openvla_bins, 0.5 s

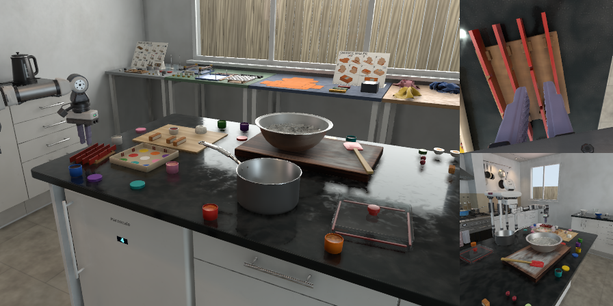R -559 -48 1487, 1 93 36, -96 -9 25, 18. Base. Camera 557, 0 -93 -36

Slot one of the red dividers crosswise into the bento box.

133 159 149 128 130 129 41 128 128 128
